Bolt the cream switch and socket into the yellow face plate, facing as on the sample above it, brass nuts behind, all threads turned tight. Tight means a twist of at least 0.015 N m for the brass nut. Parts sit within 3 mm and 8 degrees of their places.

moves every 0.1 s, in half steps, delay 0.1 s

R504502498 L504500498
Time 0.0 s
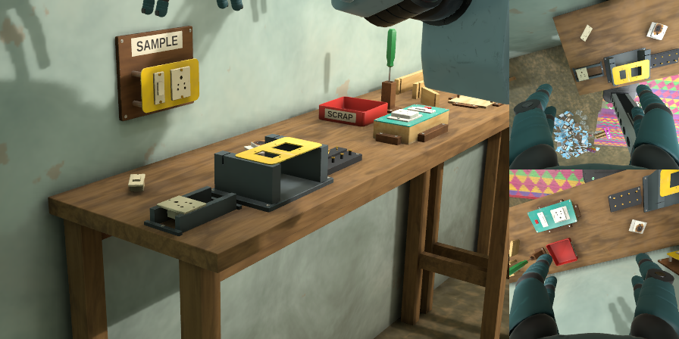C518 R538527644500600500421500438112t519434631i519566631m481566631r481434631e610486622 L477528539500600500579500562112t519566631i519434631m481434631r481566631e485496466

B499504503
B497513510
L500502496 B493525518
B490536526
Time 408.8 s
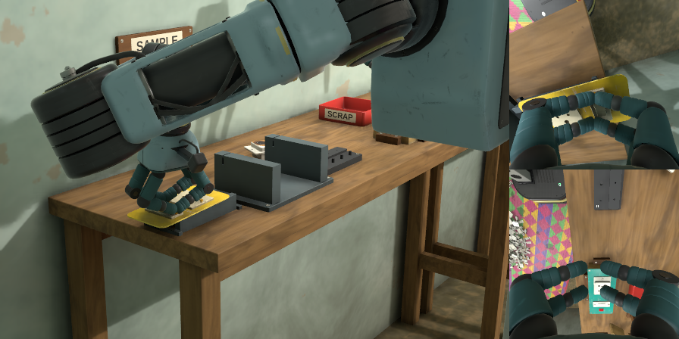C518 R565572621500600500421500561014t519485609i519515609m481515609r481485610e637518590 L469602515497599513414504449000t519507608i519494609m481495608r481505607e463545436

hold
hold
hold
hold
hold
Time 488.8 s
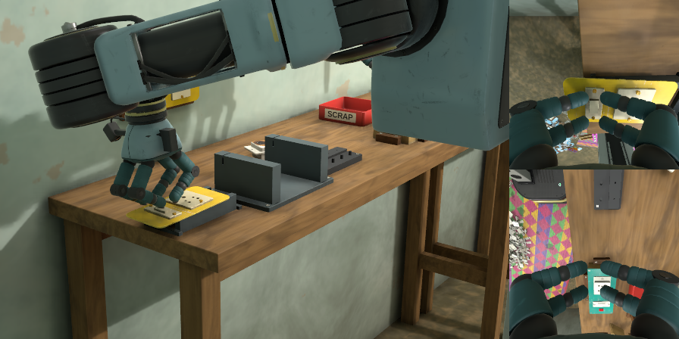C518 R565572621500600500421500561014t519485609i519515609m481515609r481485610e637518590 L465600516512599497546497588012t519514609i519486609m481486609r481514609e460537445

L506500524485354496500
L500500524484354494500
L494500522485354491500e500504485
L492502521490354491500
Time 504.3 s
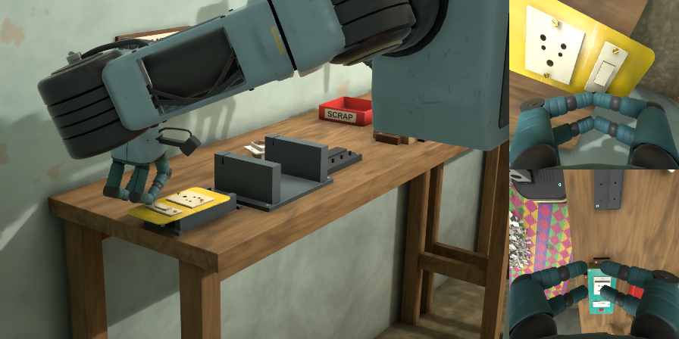C518 R565572621500600500421500561014t519485609i519515609m481515609r481485610e637518590 L456601521492599507469504405000t519505607i519493607m481494608r481506608e462543444

hold
L502504499m500502499r500498499
L499502498i500501500m500501500r500499500
L499498498t500501500i500499500m500499500r500501500
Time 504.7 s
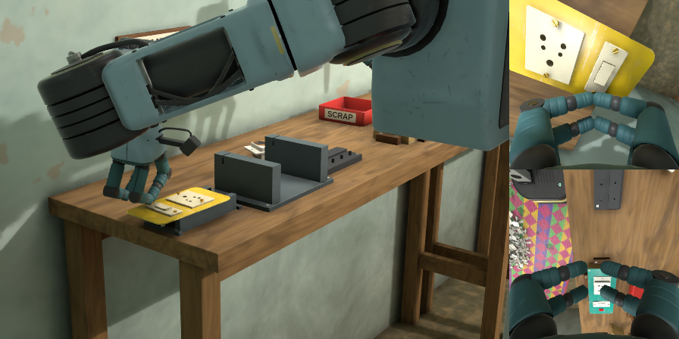C518 R565572621500600500421500561014t519485609i519515609m481515609r481485610e637518590 L456601521492599507469504405000t519505607i519493607m481494608r481507608e462543444

L501494497t500504500i500496500m500496500r500504500
L502494499t500506500i500494500m500494500r500506500
Lt500508501i500493501m500494500r500506500
Lm500495500r500505500
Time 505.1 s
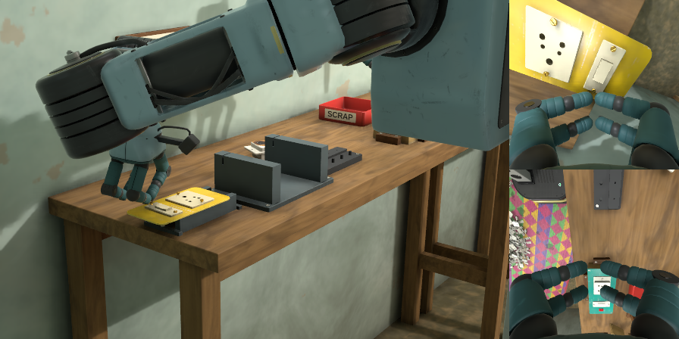C518 R565572621500600500421500561014t519485609i519515609m481515609r481485610e637518590 L456601521492599507469504405006t519511608i519489608m481489609r481511609e462542444

Lt500504501i500497501
hold
Li500499501
Lt500500501m500499501
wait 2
L505506502
L509512500
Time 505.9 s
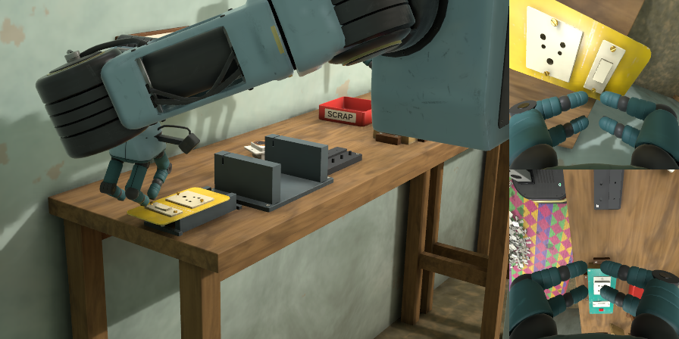C518 R565572621500600500421500561014t519485609i519515609m481515609r481485610e637518590 L456601521492599507469504405013t519514609i519486609m481485609r481514609e462542444

hold
hold
hold
hold
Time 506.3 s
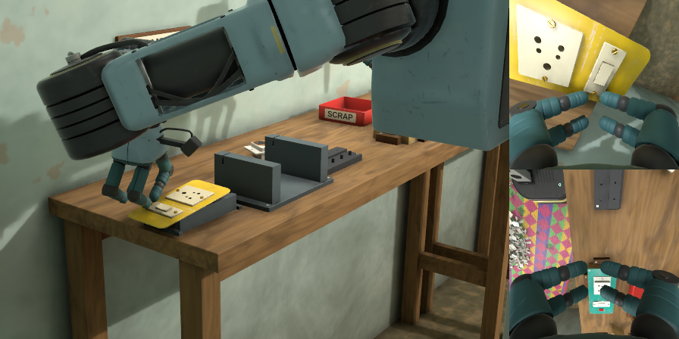C518 R565572621500600500421500561014t519485609i519515609m481515609r481485610e637518590 L456602521492599507469504405012t519514609i519485609m481485609r481514609e462543444

hold
Lt500501501
Lt500496501i500505500m500505500r500496501
hold
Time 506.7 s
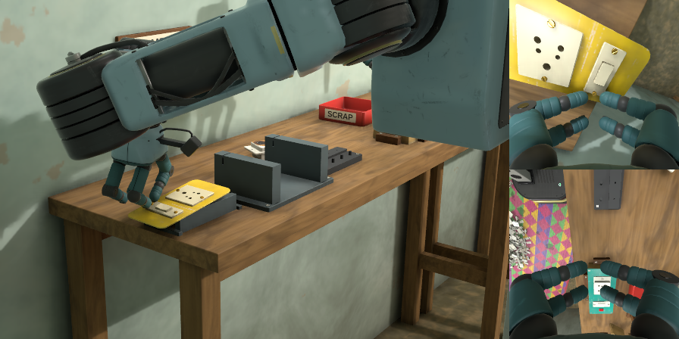C518 R565572621500600500421500561014t519485609i519515609m481515609r481485610e637518590 L456601521492599507469504405010t518512609i519486610m481487609r481513609e462543444

Lt500495501i500505500m500505500r500495501
Lt500495500i500506499m500505500r500495500
Lt500495500i500506499m500505500r500495500
Lt500495501i500506499m500505500r500495500
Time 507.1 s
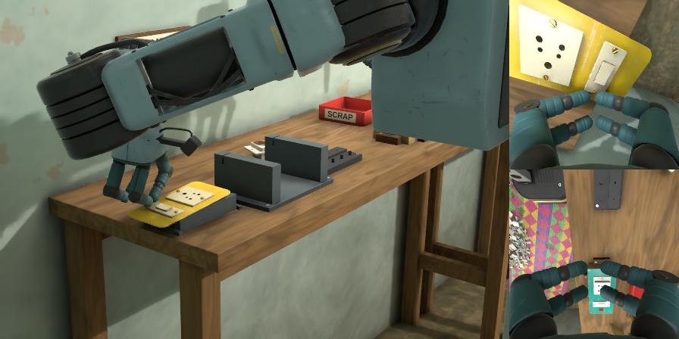C518 R565572621500600500421500561014t519485609i519515609m481515609r481485610e637518590 L456601521492599507470504405001t518506608i519489611m481493609r481508609e462543444

Lt500502501i500507498r500496500
Lt500499499i500506495m500504497r500496497
Lm500504496r500496496
Lt500497499i500506495m500505496r500495496
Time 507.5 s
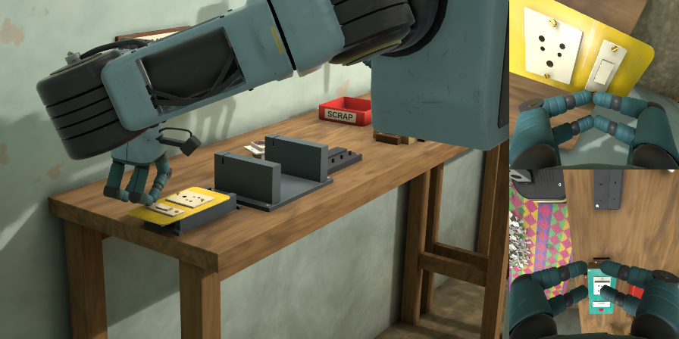C518 R565572622500600500421500561014t519485609i519515609m481515609r481485610e637518590 L456602521492599507470504405000t519506607i519491610m481494609r481506609e462543444

L506504499r500496497
hold
hold
hold
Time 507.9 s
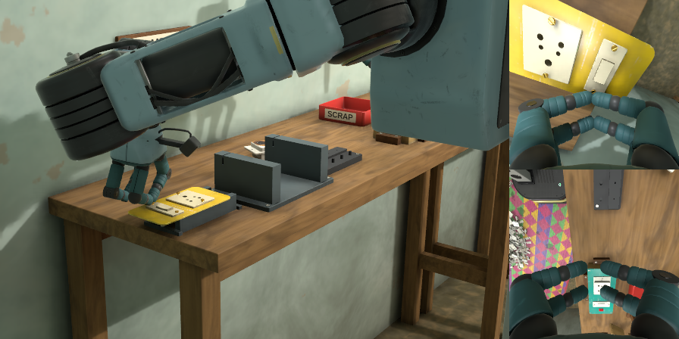C518 R565572621500600500421500561014t519485609i519515609m481515609r481485610e637518590 L456602521492599507470504405000t519504607i519491610m481494609r481506609e462543444

hold
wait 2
L509506500
hold
hold
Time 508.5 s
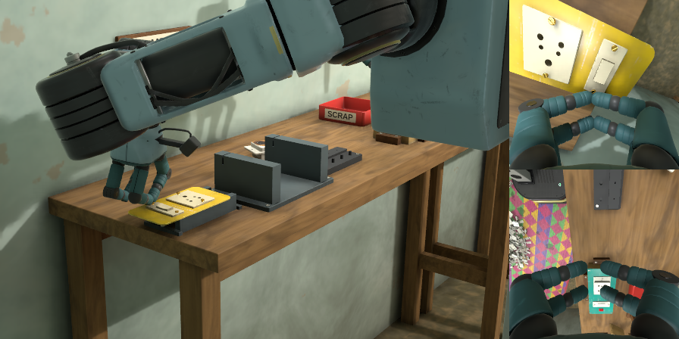C518 R565572621500600500421500561014t519485609i519515609m481515609r481485610e637518590 L456602521492599507470504405000t519504607i519491610m481494609r481506609e462543444

hold
hold
hold
hold
hold
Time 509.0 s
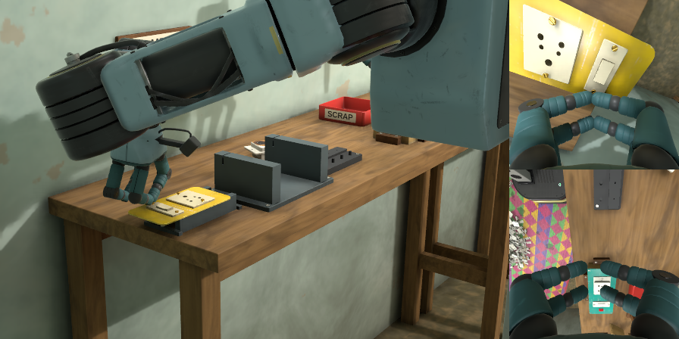C518 R565572621500600500421500561014t519485609i519515609m481515609r481485610e637518590 L456602521492599507470504405000t519504607i519491610m481494609r481506609e462543444

L505504498i500502498m500502498r500498498
L505502496t500500501i500499500m500499500r500499500
L505498496t500502500i500498500m500498500r500502500
L505494496t500505500i500496500m500496500r500504500
L505492498t500510501i500493500m500493500r500508500
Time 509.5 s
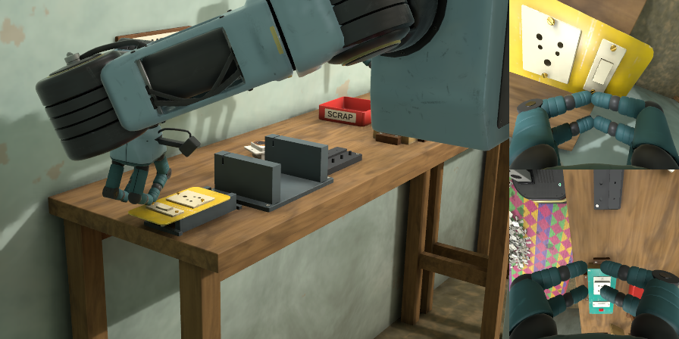C518 R565572621500600500421500561014t519485609i519515609m481515609r481485610e637519590 L456601520492599507470504405000t519505607i519489610m481492609r481507609e462543443

Li500493499
Li500494498m500495500
Lt500502501i500498499
Li500502500
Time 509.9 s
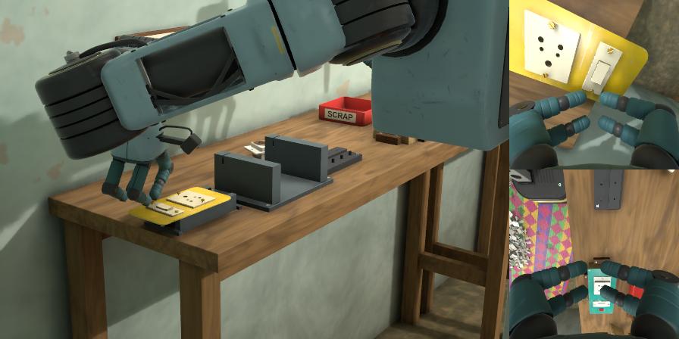C518 R565572621500600500421500561014t519485609i519515609m481515609r481485610e637518590 L456600520492599507469504405016t519514609i519482609m481486609r481514609e462542443

Li500503500
Li500503500
hold
hold
L506502504497500503500
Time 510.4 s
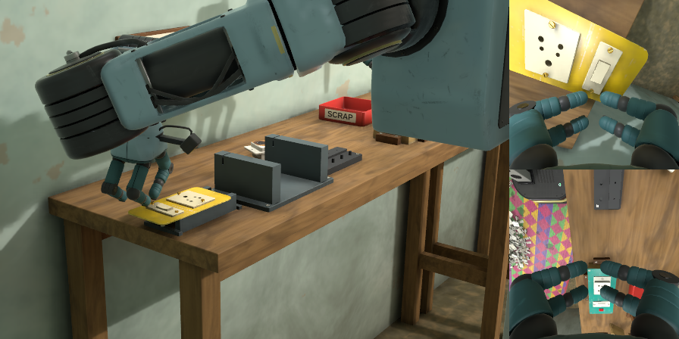C518 R565572621500600500421500561014t519485609i519515609m481515609r481485610e637518590 L456600520492599507469504405013t519514609i519485609m481485609r481514609e462542443

L507502506493500505500
L507502506
L506504504
hold
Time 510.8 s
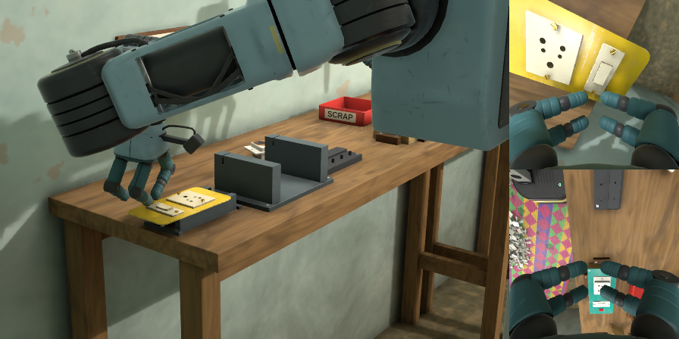C518 R565572621500600500421500561014t519485609i519515609m481515609r481485610e637518590 L457601521490599504469501405013t519514609i519485609m481485609r481514609e462542445

hold
hold
L503502501t500495500i500505500m500505500r500495500
hold
Lt500495500i500505500m500505500r500495500
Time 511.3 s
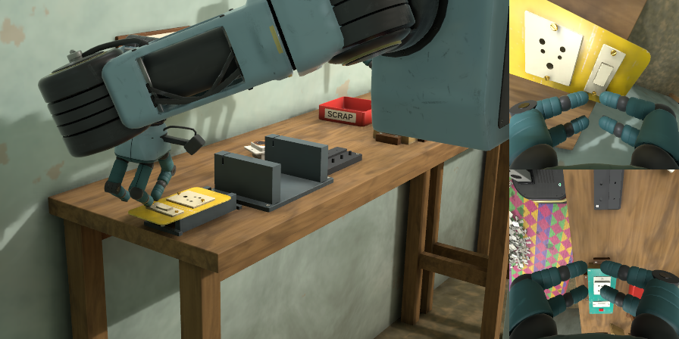C518 R565572621500600500421500561014t519485609i519515609m481515609r481485610e637518590 L457601521490599504469500405005t519510609i519489609m481489609r481511610e462543445

Lt500495500i500505500m500505500r500495500
Lt500495500i500505500m500505500r500495500
Lt500495500i500505500m500505500r500495500
Lt500499499i500502499m500502498r500498498
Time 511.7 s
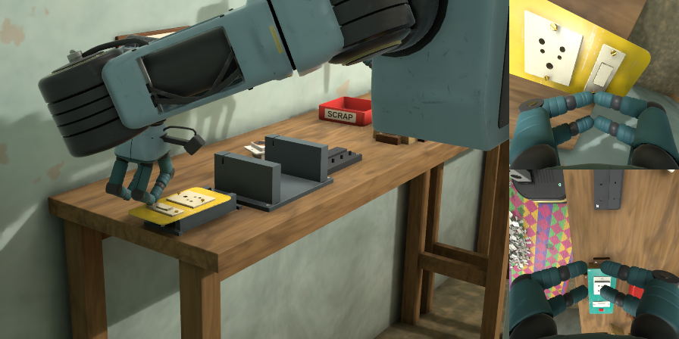C518 R565572621500600500421500561014t519485609i519515609m481515609r481485610e637518590 L457601521490599504469500405000t519506609i519493609m481493610r481507610e462543445

Lt500499498i500503497m500503496r500497496
Lt500497497i500506496m500506495r500494495
Lt500496497
Lt500495498m500506497r500494497
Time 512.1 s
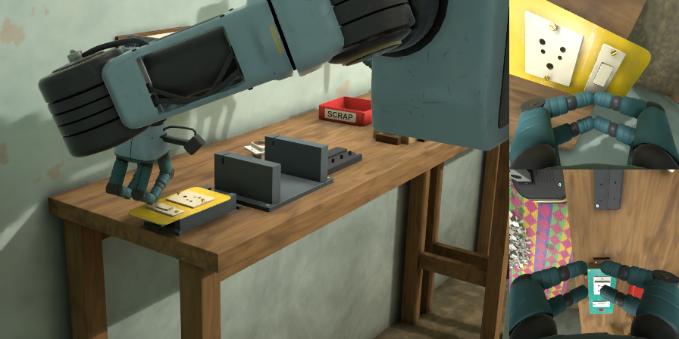C518 R565572621500600500421500561014t519485609i519515609m481515609r481485610e637518590 L457601521490599504469500405000t519506609i519493609m481494608r481506608e462543445

Lt500495497i500507495m500506496r500493496
Lm500507496
Lt500495496i500508494m500508495r500492495
Lt500494496i500509493r500492494
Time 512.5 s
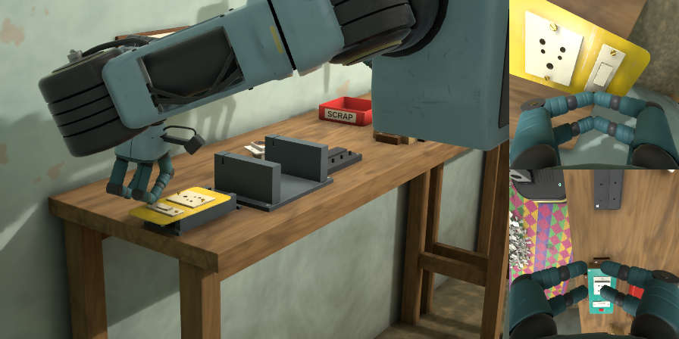C518 R565572621500600500421500561014t519485609i519515609m481515609r481485610e637518590 L457601521490599504469500405000t519506609i519493609m481494609r481505609e462543445

Lm500508494
hold
hold
hold
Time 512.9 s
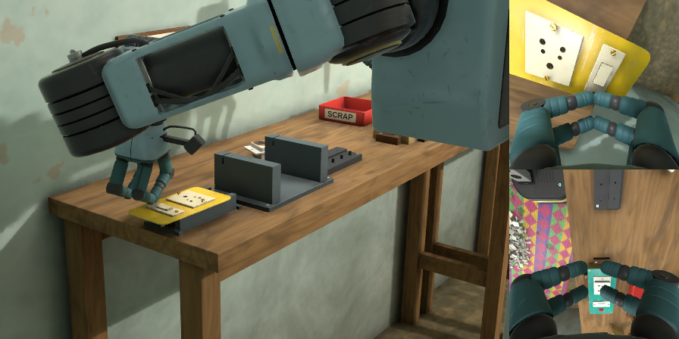C518 R565572621500600500421500561014t519485609i519515609m481515609r481485610e637518590 L457601521490599504469500405000t519506609i519493609m481494609r481505609e462543445

hold
hold
hold
hold
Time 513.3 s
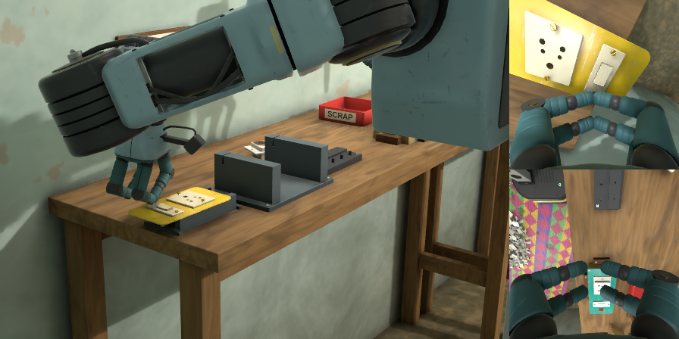C518 R565572621500600500421500561014t519485609i519515609m481515609r481485610e637518590 L457601521490599504469500405000t519505609i519493609m481494609r481505609e462543445

hold
Li500509494
hold
hold
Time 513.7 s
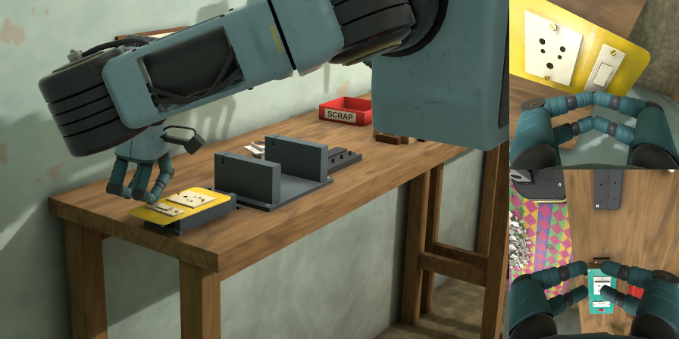C518 R565572621500600500421500561014t519485609i519515609m481515609r481485610e637518590 L457601521490599504469500405000t519505609i519493609m481494609r481505609e462543445

hold
hold
hold
hold
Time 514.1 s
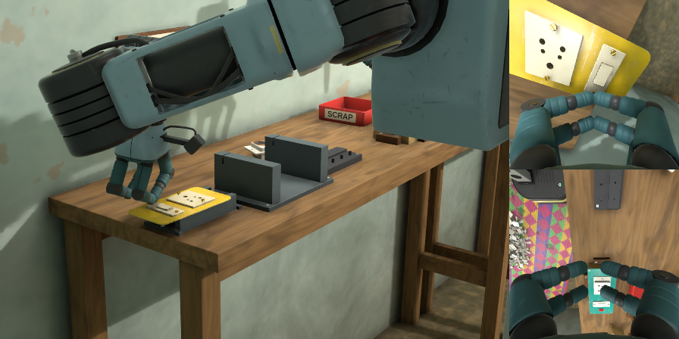C518 R565572621500600500421500561014t519485609i519515609m481515609r481485610e637518590 L457601521490599504469500405000t519505609i519493609m481494609r481505609e462543445

hold
hold
hold
hold
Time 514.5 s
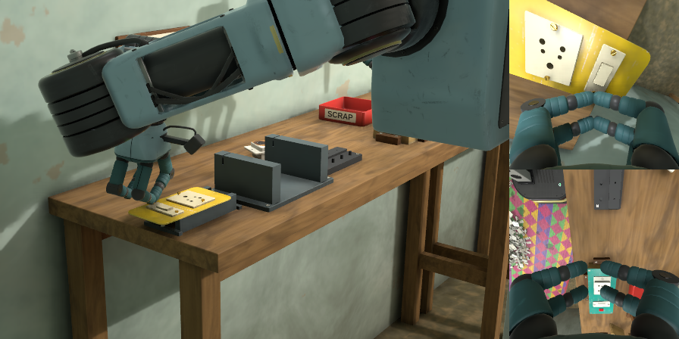C518 R565572621500600500421500561014t519485609i519515609m481515609r481485610e637518590 L457601521490599504469500405000t519505609i519493609m481494609r481505609e462543445

hold
hold
L502502499
L501502497499500503500
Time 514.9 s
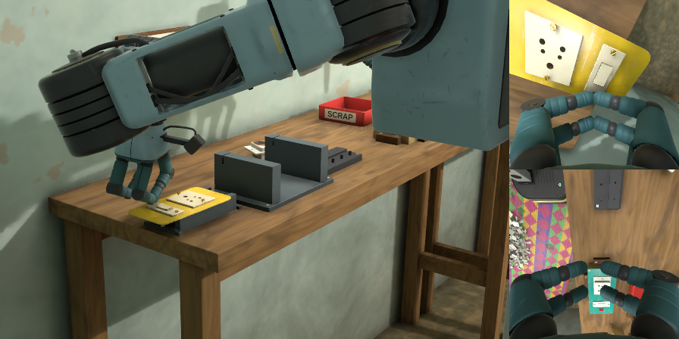C518 R565572621500600500421500561014t519485609i519515609m481515609r481485610e637518590 L457601521490599504469500405000t519505609i519493609m481494609r481505609e462543445

L498502495
L496502491
L494504492500500500500
L497506493503500497500
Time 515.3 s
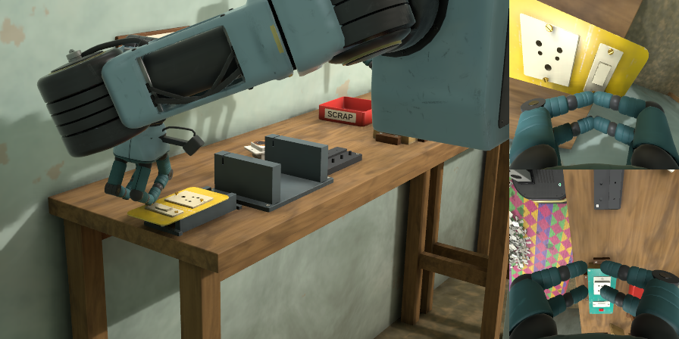C518 R565572621500600500421500561014t519485609i519515609m481515609r481485610e637518590 L456601519489599503469500405000t519505609i519493609m481494609r481505609e462542444

L498506496507500495500
L501506497507500495500
L503506501
L503506503
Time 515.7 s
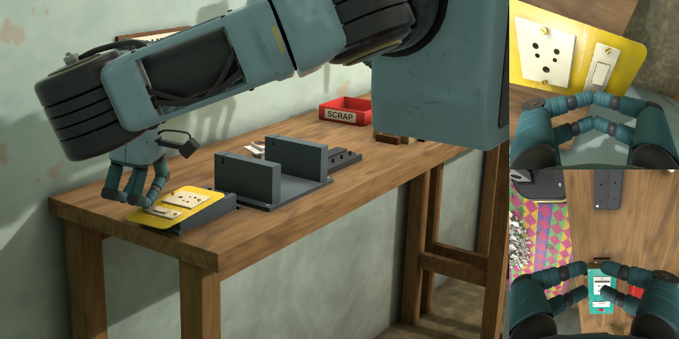C518 R565572621500600500421500561014t519485609i519515609m481515609r481485610e637518590 L456602519491599507469504405000t519505609i519493609m481494609r481505609e462543442

L505504507
L508504508t500494495i500510492m500509493r500491493
L508504509t500493494i500511491m500511492r500489492
L508504509t500491493i500513489m500512490r500488490
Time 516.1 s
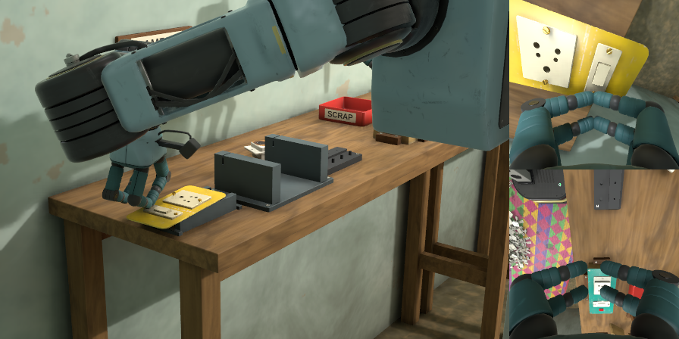C518 R565572621500600500421500561014t519485609i519515609m481515609r481485610e637518590 L456602520492599507469504405000t519506609i519493609m481495609r481505609e462543443

L508502509t500490492i500514488m500514488r500486488
Lt500489491i500516486m500515486r500485486
Lt500488490i500517484m500516485r500484485
hold
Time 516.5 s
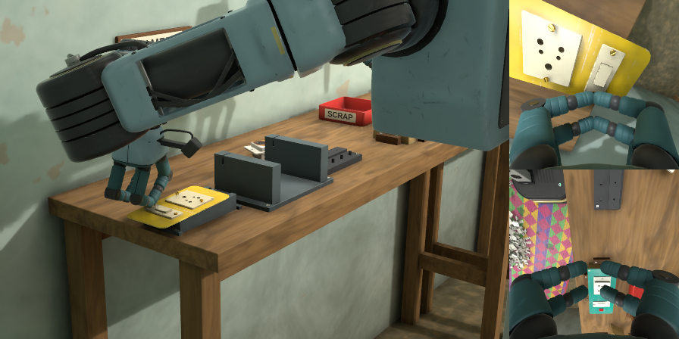C518 R565572621500600500421500561014t519485609i519515609m481515609r481485610e637518590 L457602520492599507469504405000t519505609i519493609m481495608r481505609e462543443

hold
L509504511501548502500t500489490
L514504518503598503500
L520502520505634502500
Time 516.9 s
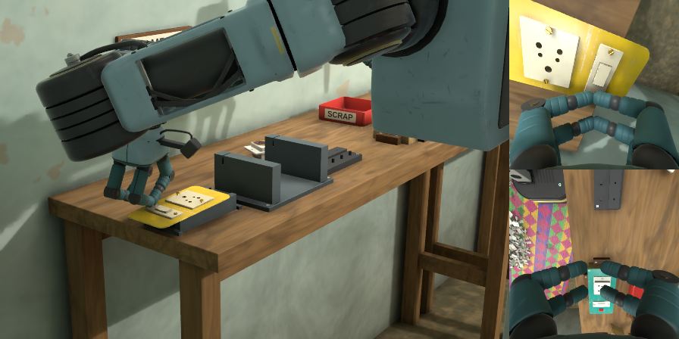C518 R565572621500600500421500561014t519485609i519515609m481515609r481485610e637518590 L457602522494599510443504418000t519505608i519493609m481495608r481505609e462543443

L523502518507650501500
L528502514510656498500e493482475
L528502510508658494500
L530502504508658492500
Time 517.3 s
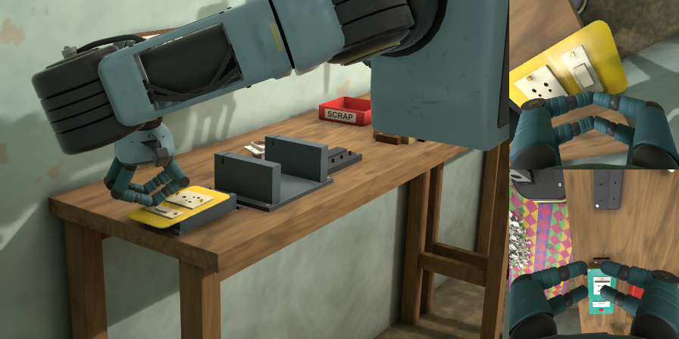C518 R565572621500600500421500561014t519485609i519515609m481515609r481485610e637518590 L461602524504599514402507479000t519505608i519493609m481495608r481505609e461540443

L530504498504658494500
L528504494504658498500
L526504489503658503500
L521504484507656506500t500490492i500518483
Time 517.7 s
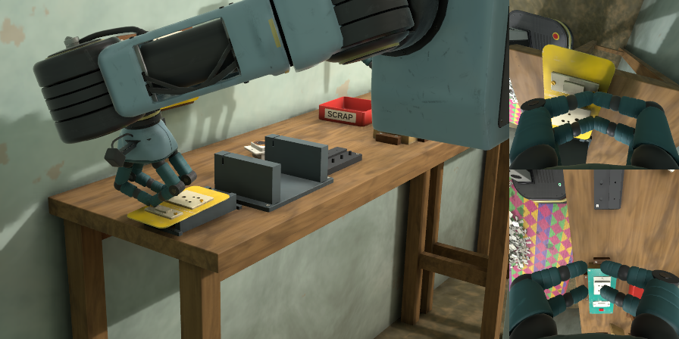C518 R565572621500600500421500561014t519485609i519515609m481515609r481485610e637518590 L465602522516599505429508570000t519505608i519493609m481495608r481505609e461539446

L518504481510656507500
L512504477514656507500
L507504477517658508500
L503504477516658506500
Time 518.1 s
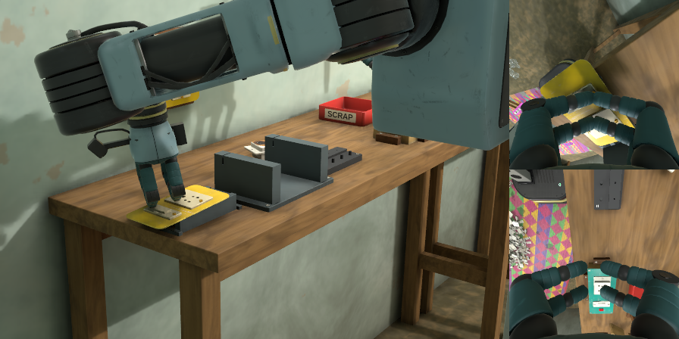C518 R565572621500600500421500561014t519485609i519515609m481515609r481485610e637518590 L466602519514599500496501600000t519505608i519493609m481495608r481505609e461538446

L497504477512658503500
L491504480510658502500
L488504483507650501500
L492504491504610500500
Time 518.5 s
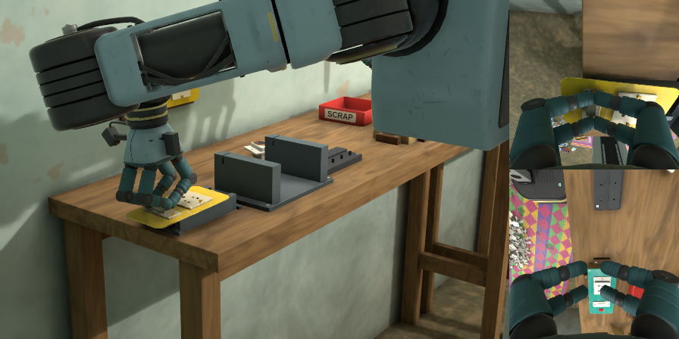C518 R565572621500600500421500561014t519485609i519515609m481515609r481485610e637518590 L465602515510599495579495561000t519506609i519494609m481495608r481505609e460536445

hold
L502504499500528500500
hold
hold
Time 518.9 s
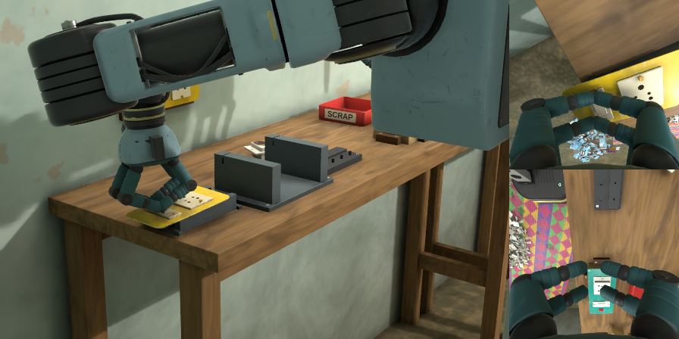C518 R565572621500600500421500561014t519485609i519515609m481515609r481485610e637518590 L464602514509599494589495546000t519506609i519494609m481495608r481505609e460535445

hold
L504502500t500491493i500514488m500512489r500487489
L502500499500498500500t500497498i500505497m500505497r500495497
L504496500498484501500t500501500i500499500m500499500r500501500
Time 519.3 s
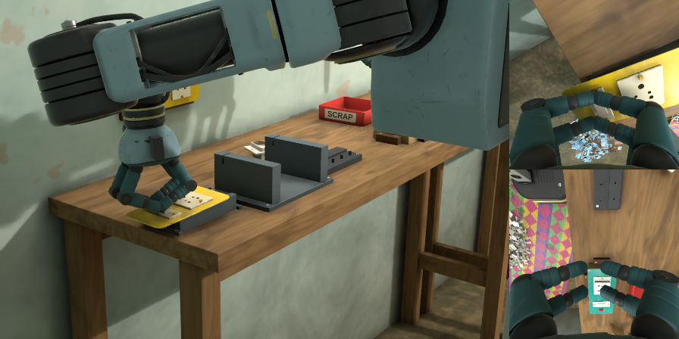C518 R565572621500600500421500561014t519485609i519515609m481515609r481485610e637518590 L464602514509599494589495546000t519506609i519493609m481494609r481505609e460535445

L505492502496472502500t500504500i500496500m500497500r500503500
L505492502496472502500t500508500i500493500m500492500r500508500
hold
Lt500505500r500506500
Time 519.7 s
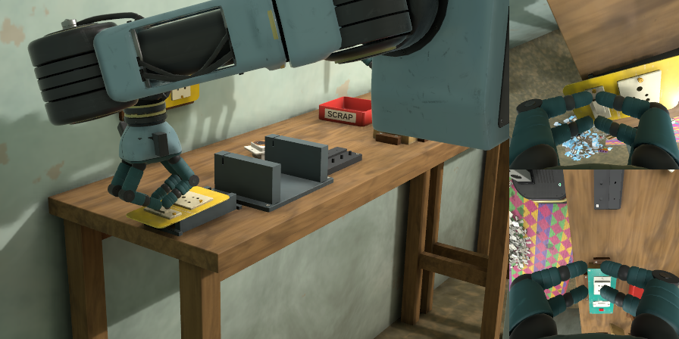C518 R565572621500600500421500561014t519485609i519515609m481515609r481485610e637518590 L464601514509599494583496556007t519512609i519488609m481489609r481511609e460535445

hold
Li500499500
Li500499500
L503500503500494500500
L506500508499456498500
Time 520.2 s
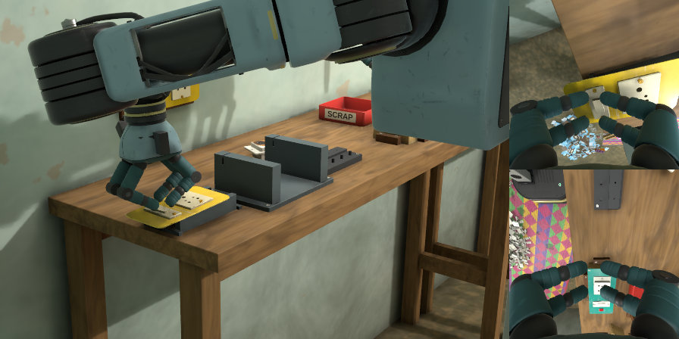C518 R565572621500600500421500561014t519485609i519515609m481515609r481485610e637518590 L464600514509599494581496558012t519514609i519486609m481486609r481514609e460535445

L508500514498412496500e499500477
L511500519495378498500
L511500521490362498500
L508500523488356497500
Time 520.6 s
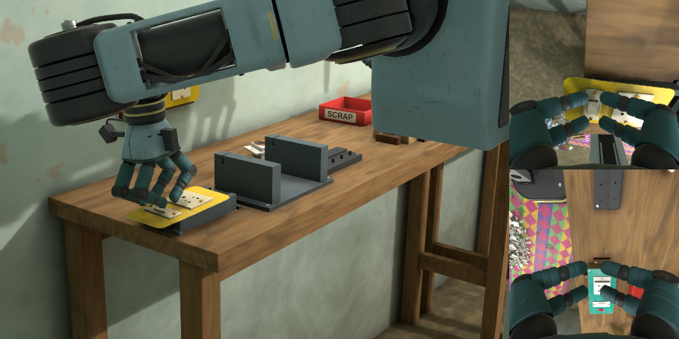C518 R565572621500600500421500561014t519485609i519515609m481515609r481485610e637518590 L465600517513599498538497593012t519514609i519486609m481486609r481514609e460536445

L504500524485354496500
L500500524484354494500
L495500524485352491500
L492502521490352491500
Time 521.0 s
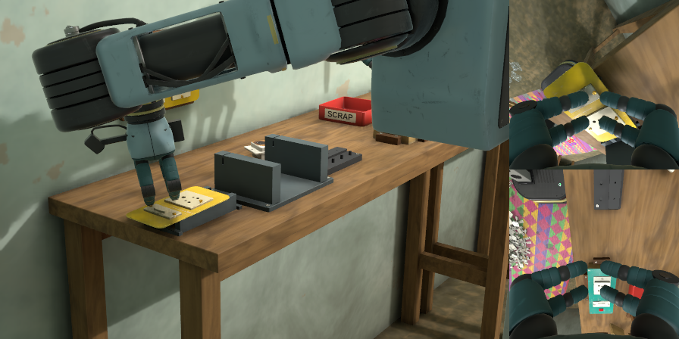C518 R565572621500600500421500561014t519485609i519515609m481515609r481485610e637518590 L465600520516599502459505591012t519514609i519486609m481486609r481514609e461537447

L488500516492352492500
L484502514496354495500
L482502508497354499500
L481502506497354503500
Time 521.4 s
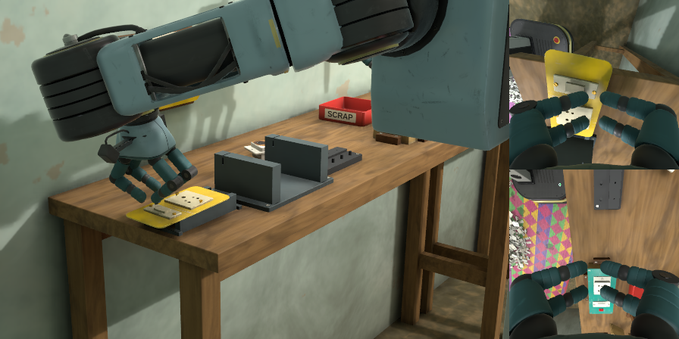C518 R565572621500600500421500561014t519485609i519515609m481515609r481485610e637518590 L462600523512598512403509522012t519514609i519486609m481486609r481514609e461539444

L481500502496352506500
L481502497494352507500
L482502493493352505500e500500480
L484502489493352503500
